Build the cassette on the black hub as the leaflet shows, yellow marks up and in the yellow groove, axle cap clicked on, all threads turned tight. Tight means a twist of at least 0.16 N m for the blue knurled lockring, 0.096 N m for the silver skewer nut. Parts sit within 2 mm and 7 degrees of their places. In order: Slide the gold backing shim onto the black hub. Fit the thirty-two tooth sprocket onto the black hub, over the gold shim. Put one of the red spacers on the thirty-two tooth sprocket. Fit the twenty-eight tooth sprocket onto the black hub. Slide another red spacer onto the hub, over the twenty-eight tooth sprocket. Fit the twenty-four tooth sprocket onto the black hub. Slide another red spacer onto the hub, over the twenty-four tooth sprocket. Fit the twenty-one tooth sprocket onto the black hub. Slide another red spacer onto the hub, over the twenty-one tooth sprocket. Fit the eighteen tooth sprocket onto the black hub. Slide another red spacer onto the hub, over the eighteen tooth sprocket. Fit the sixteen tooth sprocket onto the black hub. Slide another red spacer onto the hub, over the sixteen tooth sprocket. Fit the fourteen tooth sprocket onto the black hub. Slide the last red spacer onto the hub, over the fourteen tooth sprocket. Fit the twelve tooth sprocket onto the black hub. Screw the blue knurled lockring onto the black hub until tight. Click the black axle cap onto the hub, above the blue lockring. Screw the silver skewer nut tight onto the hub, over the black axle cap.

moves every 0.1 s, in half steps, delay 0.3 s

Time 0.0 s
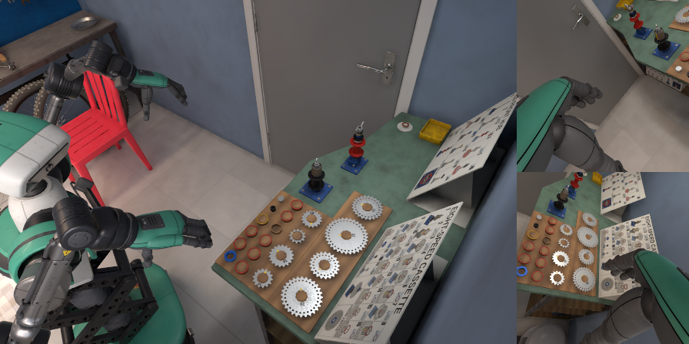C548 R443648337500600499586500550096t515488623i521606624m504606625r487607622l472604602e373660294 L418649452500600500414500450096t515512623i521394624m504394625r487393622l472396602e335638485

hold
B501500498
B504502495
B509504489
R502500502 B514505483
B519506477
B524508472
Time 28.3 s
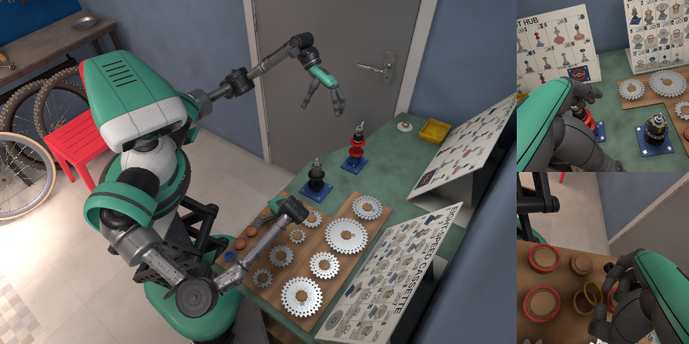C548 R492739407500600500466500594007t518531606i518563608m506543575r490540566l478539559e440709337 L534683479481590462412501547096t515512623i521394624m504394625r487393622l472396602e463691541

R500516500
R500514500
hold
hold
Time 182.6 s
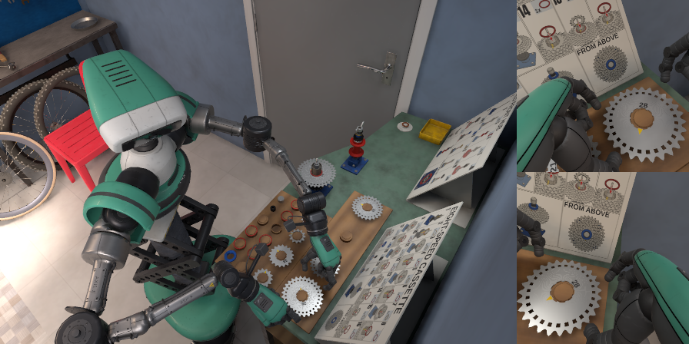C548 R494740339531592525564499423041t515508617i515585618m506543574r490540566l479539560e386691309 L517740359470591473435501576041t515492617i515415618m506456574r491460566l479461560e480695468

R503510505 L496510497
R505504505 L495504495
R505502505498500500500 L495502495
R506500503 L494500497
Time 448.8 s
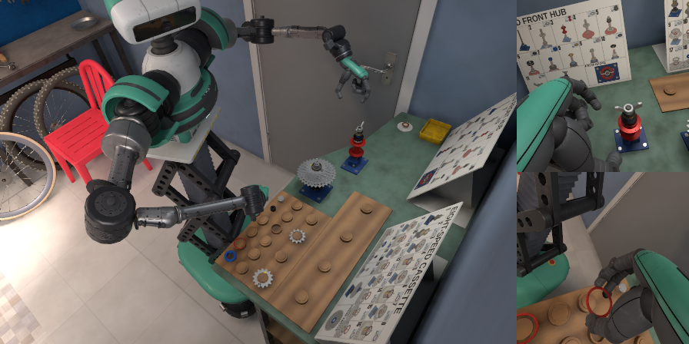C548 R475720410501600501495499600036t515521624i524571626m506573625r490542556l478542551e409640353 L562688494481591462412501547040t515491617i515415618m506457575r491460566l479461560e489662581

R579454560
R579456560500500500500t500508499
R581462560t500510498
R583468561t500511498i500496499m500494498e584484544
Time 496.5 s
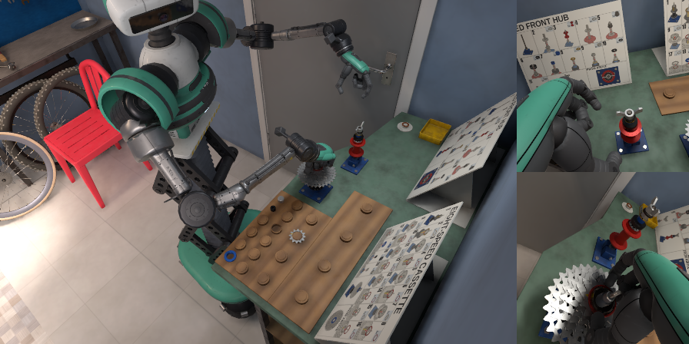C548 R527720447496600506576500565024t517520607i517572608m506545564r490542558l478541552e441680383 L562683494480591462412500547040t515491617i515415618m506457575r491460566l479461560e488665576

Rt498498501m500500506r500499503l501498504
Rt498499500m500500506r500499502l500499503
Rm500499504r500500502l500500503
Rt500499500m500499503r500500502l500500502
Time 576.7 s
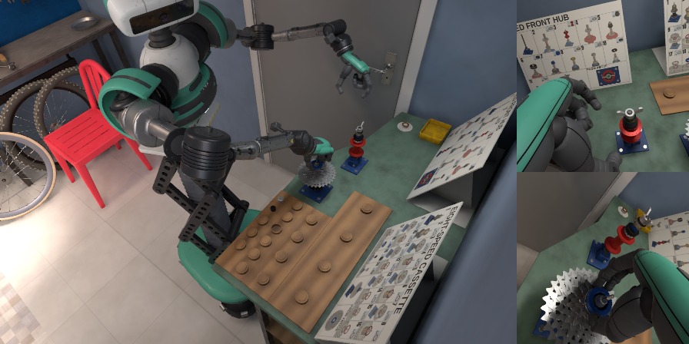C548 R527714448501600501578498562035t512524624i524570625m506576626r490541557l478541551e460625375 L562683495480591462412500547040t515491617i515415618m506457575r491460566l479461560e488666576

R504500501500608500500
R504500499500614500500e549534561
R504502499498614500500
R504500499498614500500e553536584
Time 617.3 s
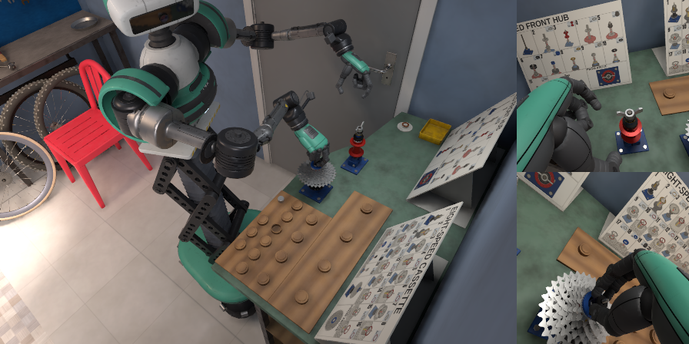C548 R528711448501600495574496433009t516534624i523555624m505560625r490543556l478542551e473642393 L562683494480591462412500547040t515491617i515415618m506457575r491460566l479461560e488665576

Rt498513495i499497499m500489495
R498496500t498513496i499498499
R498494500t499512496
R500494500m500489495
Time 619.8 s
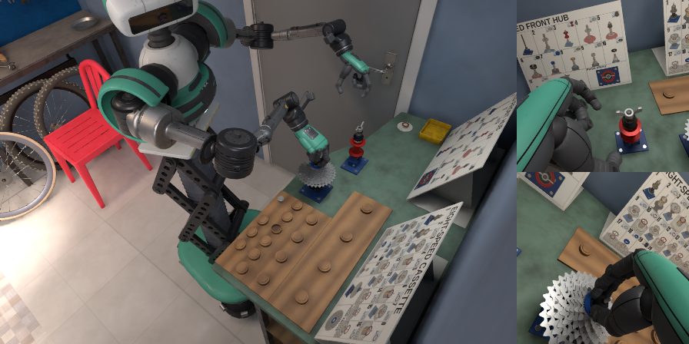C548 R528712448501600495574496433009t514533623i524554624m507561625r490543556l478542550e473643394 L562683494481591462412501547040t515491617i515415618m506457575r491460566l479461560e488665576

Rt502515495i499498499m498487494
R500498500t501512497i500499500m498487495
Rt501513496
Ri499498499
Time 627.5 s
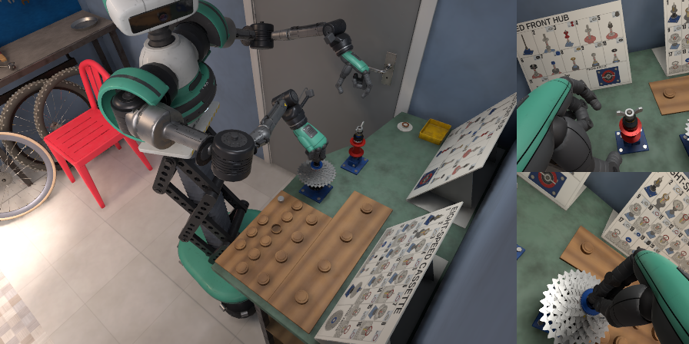C548 R526709448500600500574500433000t515545622i524547624m505546621r490542558l478540553e471641391 L562683495480591462412501547040t515491617i515415618m506457575r491460566l479461560e488665576

Ri500502500m500504501
Rl500500502
Ri500499500m500499500l500500502
hold
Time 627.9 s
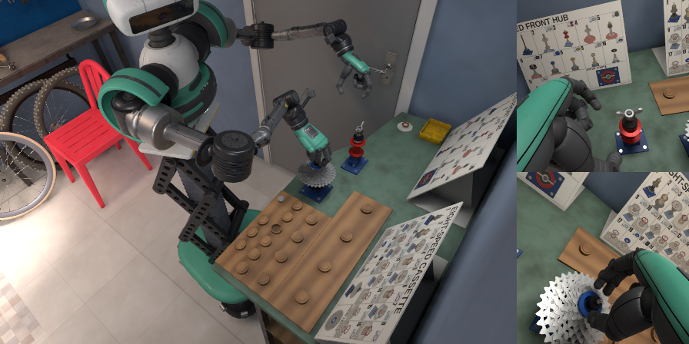C548 R527709447500600500574500433030t515525624i524570625m507570625r490540565l478540557e471641390 L562683494480591462412500547040t515491617i515415618m506457575r491460566l479461560e488665576

hold
hold
hold
R500500500
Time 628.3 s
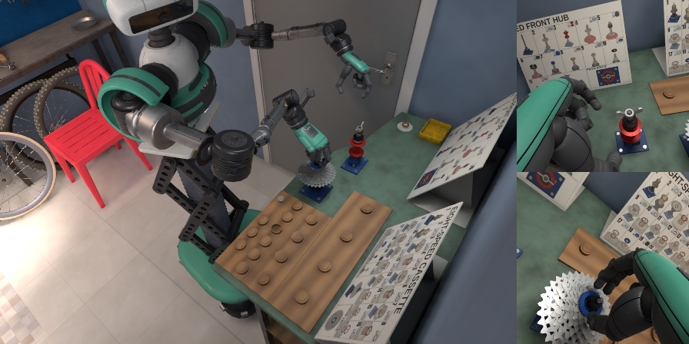C548 R527709447500600500574500433030t515524624i524569625m507570625r490540566l478540559e471641391 L562683494480591462412500547040t515491617i515415618m506457575r491460566l479461560e488665576

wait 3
R500504500
R500508500
R500510500
R500510500
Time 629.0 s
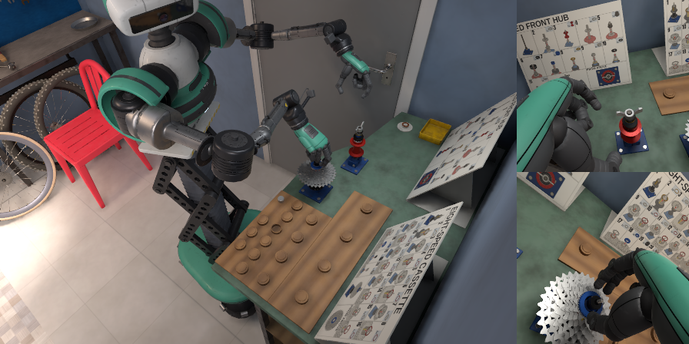C548 R527709447500600500574500433030t515524624i524569625m507570625r490540566l478540559e471641391 L562683494480591462412500547040t515491617i515415618m506457575r491460566l479461560e488665576

R498508500
R498506500
hold
hold
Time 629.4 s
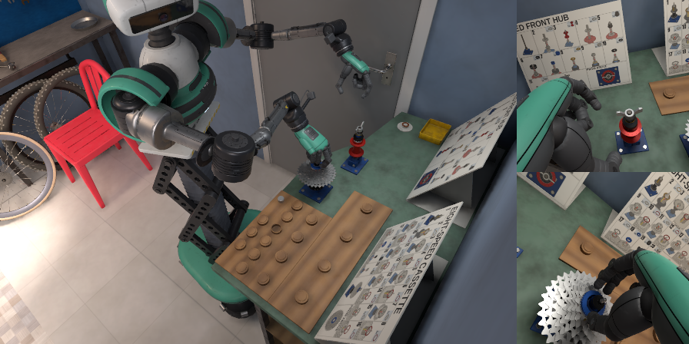C548 R527711447500600500574500433030t515524624i524569625m507570625r490540566l478540559e471642391 L562683494480591462412500547040t515491617i515415618m506457575r491460566l479461560e488665576

hold
Rt500506500i500494500m500494500
Rt500511500i500489500m500489500
Rt501508498i499496499m500496499
Rt500501500i500498500m500499500
Rt500501500i500499500m500498500
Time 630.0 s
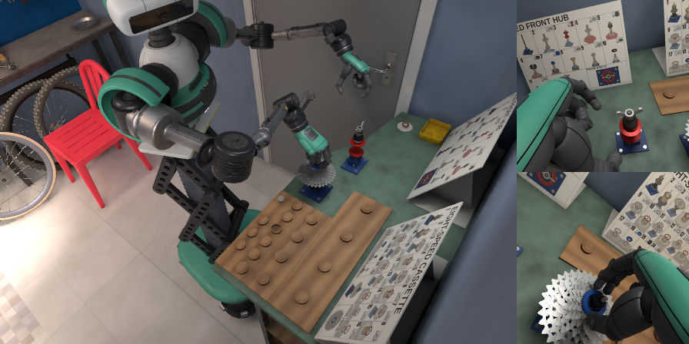C548 R527712447500600500574500433030t515524624i524569625m507570625r490540566l478540559e471643391 L562683494480591462412500547040t515491617i515415618m506457575r491460566l479461560e488665576

Rt501514496i499491498m499491497r500500498l501500499
Rt503526490i498486495m499486494r500500497l501500497
Rt504531486i497485494m499484492
Rt503528488i498487495m499486493r500500497
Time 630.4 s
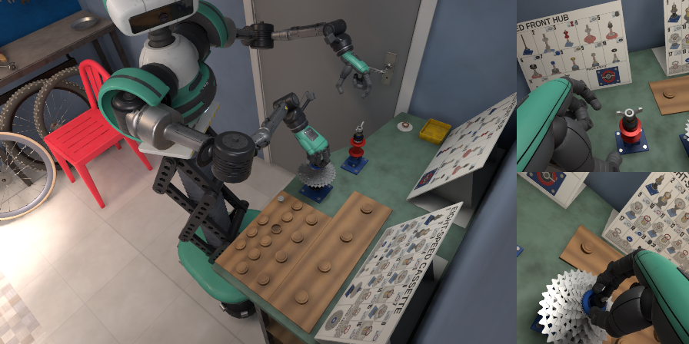C548 R527712447500600500574500433017t515531624i524562625m507563625r490540566l478540559e471643391 L562683494480591462412500547040t515491617i515415618m506457575r491460566l479461560e488665576

Rr500500497l500500498
Rt503526489m499486494l500500498
Rt503524490i497489496m500488495r500500497l500501498
Rt502522491i497491496l500501498
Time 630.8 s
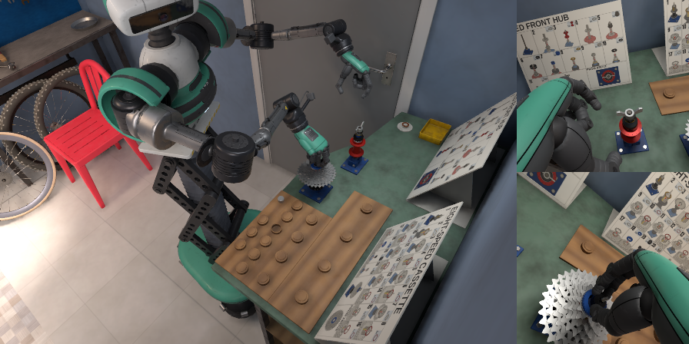C548 R527712447500600500574500433010t515534624i523558625m506561625r490540563l479540556e471643391 L562683494480591462412500547040t515491617i515415618m506457575r491460566l479461560e488665576

Rt502519493i498492497m500490496r500501497l500501498
R500498500t502518493l500501498
R500496500t502518494l500501498
R500494500t501517494i498492498m500491496r500501499
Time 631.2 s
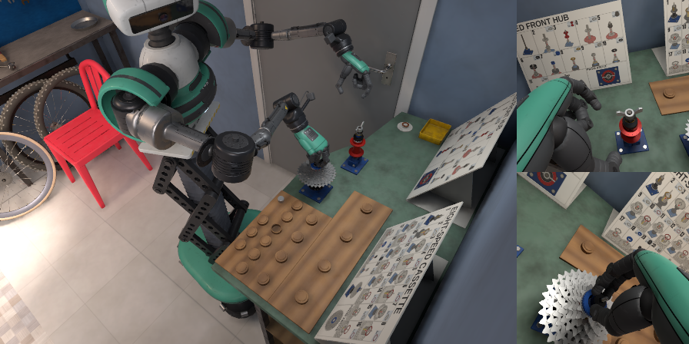C548 R527712447500600500574500433011t515534624i523558625m506561625r490540559l479541553e471643391 L562683494480591462412500547040t515491617i515415618m506457575r491460566l479461560e488665576

Ri498493498
Rr500501499
Rt501516494r499501499
hold
Rt501516495r499502499
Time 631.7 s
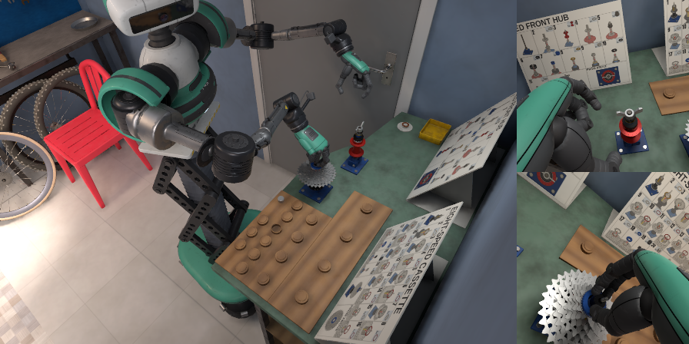C548 R527711447500600500574500433011t515533624i524558625m506561625r490541557l478542551e471643391 L562683494480591462412500547040t515491617i515415618m506457575r491460566l479461560e488665576

Rt501508498i499497499m500496498r500501500
R500498500t500501500i500501500m500500501r501499500
R500500500t500499500m500501500
Rt500499500i500502500m500502500r500499500
R498500500t500499499i500502500m500502499
Rt500498500i500503500m500503500
Rt500492500i500509500m500508500r500499502l500499503
Rt500491500i500511500m500509500r500499506
Rr500500505l501498506
Rr500500503
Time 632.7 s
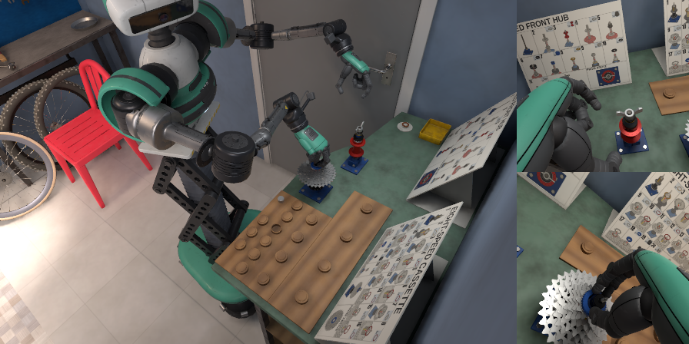C548 R527711447500600500574500433017t515531624i524561625m506563625r490541556l478542551e471643391 L562683494480591462412500547040t515491617i515415618m506457575r491460566l479461560e488665576

Rr500500502l500500503
R500496500500496500500t501499501r500500502l500500502
R500490500500486500500r500500502l500500502
R498484500500476500500r500500502e491476478
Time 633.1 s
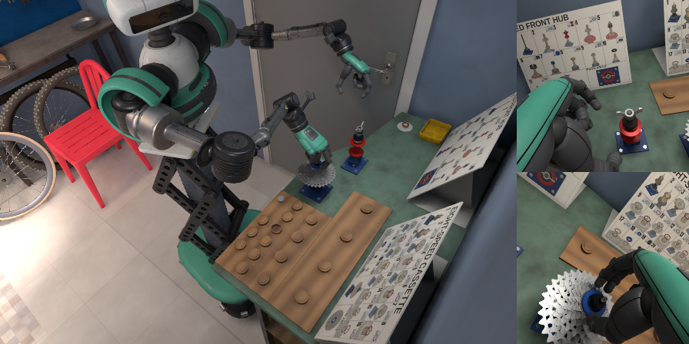C548 R527711447500600500574500433036t514522624i524572625m506573625r490541562l479540557e471643391 L562683494480591462412500547040t515491617i515415618m506457575r491460566l479461560e488665576

R496478497500468500500r500500502
R494474497500464500500r500500502
R490474496502462500500
R487478496502460500500
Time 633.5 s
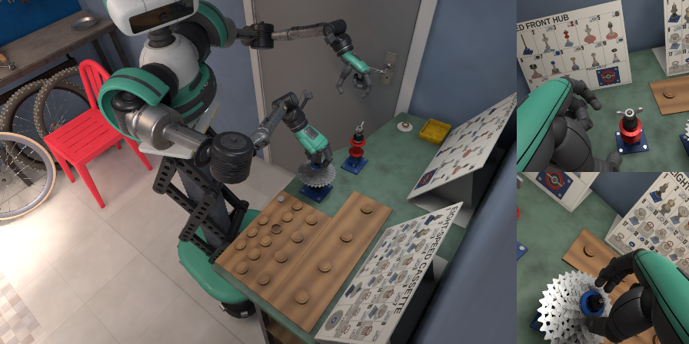C548 R527710447500600500580500440037t515521625i524572625m506573625r490541564l478540559e470641389 L562683494480591462412500547040t515491617i515415618m506457575r491460566l479461560e488665576

R485480493500460500500
R483486493500460500500
R483490493502460500500e467484464
R485494493502460500500e467486466
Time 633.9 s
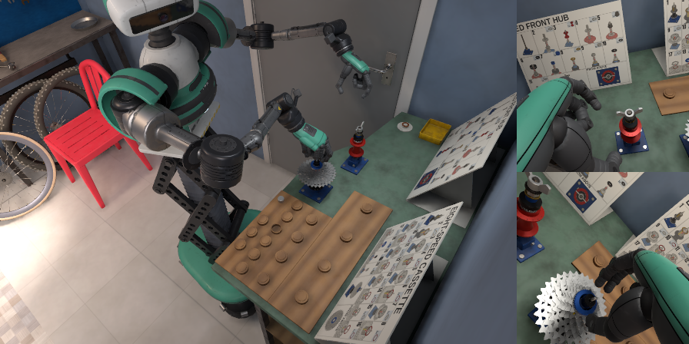C548 R526705447500600500592500460037t515521625i524572625m506573625r490541566l478540559e465636381 L562683494480591462412500547040t515491617i515415618m506457575r491460566l479461560e488665576

R483494493500460498500e467486468
R481496493500462498500
R477498492502462500500
R475498492502460500500
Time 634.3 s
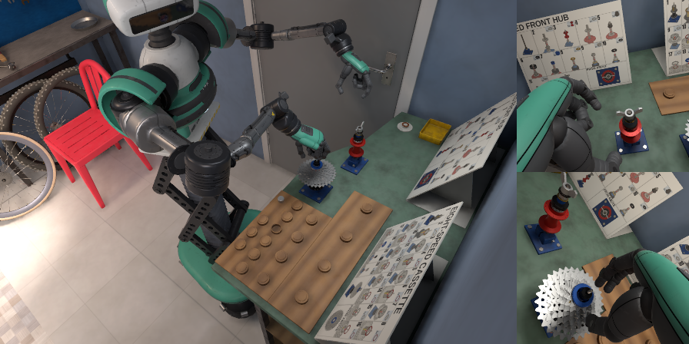C548 R522703445500600501600500491037t515521625i524572625m506573625r490541566l478540559e459633374 L562683494480591462412500547040t515491617i515415618m506457575r491460566l479461560e488665576

R473500489502460500500
R473500489500460500500
R473502489500462500500
R475504490500462500500
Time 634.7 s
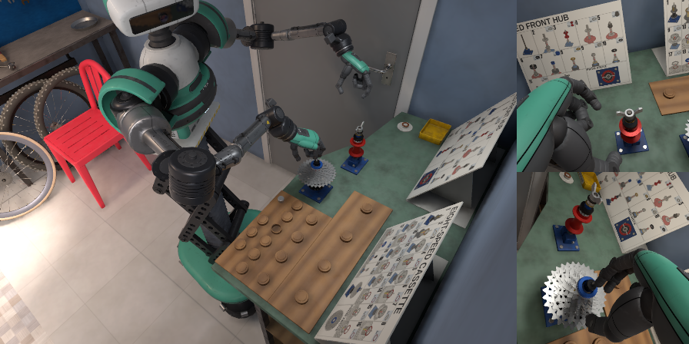C548 R518702444501600501598499519037t515521625i524572625m506573625r490541566l478540559e451632368 L562683494480591462412500547040t515491617i515415618m506457575r491460566l479461560e488665576

R475504490502460500500
R477504490502460500500
R477508490500460500500e483484491
R479510492500460500500
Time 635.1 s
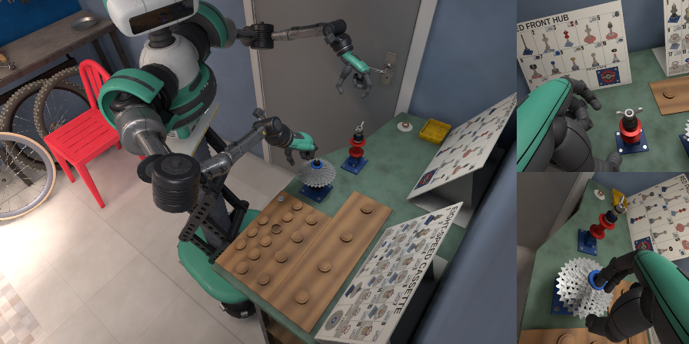C548 R512703442501600501589499546037t515521625i524572625m506573625r490541566l478540559e444630363 L562683494480591462412500547040t515491617i515415618m506457575r491460566l479461560e488665576

R481510493500460500500
R481512493500460500500
R481514493500460500500
R481516493500460500500
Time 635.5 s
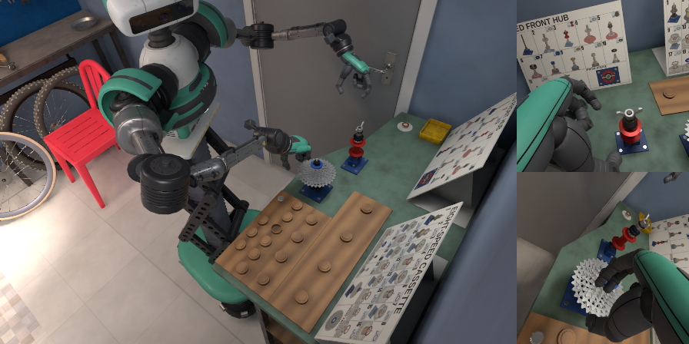C548 R508704440500600502574499567037t515521625i524572625m506573625r490541566l478540559e440627361 L562683494480591462412500547040t515491617i515415618m506457575r491460566l479461560e488665576

R483518493500460500500
R483520493500460500500
R485520493500460500500
R487520496500460500500
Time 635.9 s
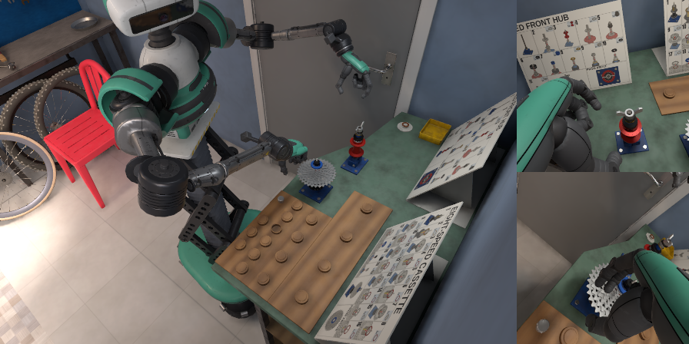C548 R504707439500600502550498587037t515521625i524572625m506573625r490541566l478540559e439629360 L562683494480591462412500547040t515491617i515415618m506457575r491460566l479461560e488665576

R487522496500460500500
R487524496500460500500
R488524496500460500500e520516512
R490524496500460500500e524512514
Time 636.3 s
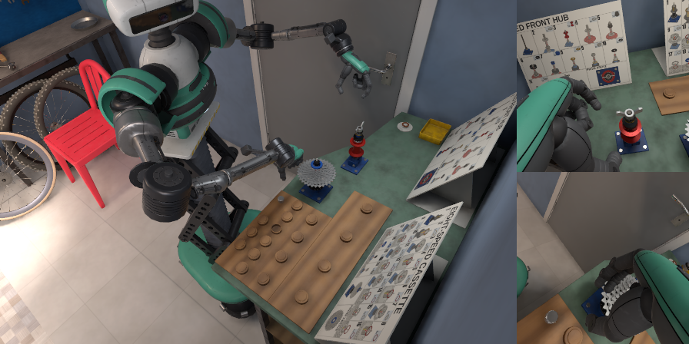C548 R501710438500600502527498596037t515521625i524572625m506573625r490541566l478540559e440634361 L562683494480591462412500547040t515491617i515415618m506457575r491460566l479461560e488665576

R490522496500460500500
R492522497500460500500
R492522497500460500500
R492522497500462500500
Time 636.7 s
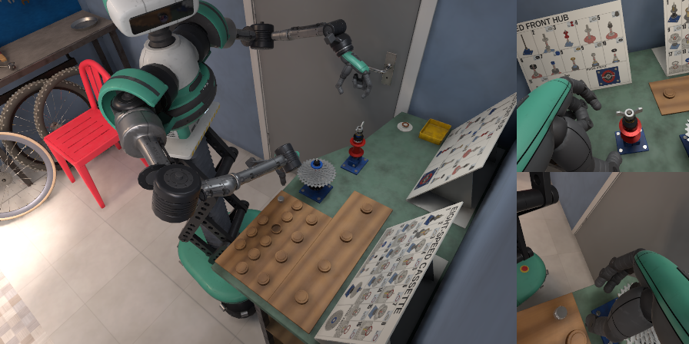C548 R498716437499600502495498600037t515521625i524572625m506573625r490541566l478540559e444638363 L562683494480591462412500547040t515491617i515415618m506457575r491460566l479461560e488665576

R492522499500462500500
R492526499500460500500e531510523
R494530497500460500500
R494530497500460500500
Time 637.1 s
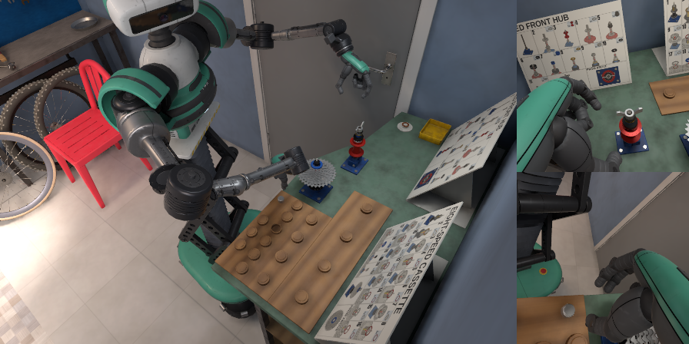C548 R497720436499600502470497595037t515521625i524572625m506573625r490541566l478540559e448642366 L562683494480591462412500547040t515491617i515415618m506457575r491460566l479461560e488665576

R494530499500460500500
R496530499498460500500
R496530497498462500500
R496530499500462500500
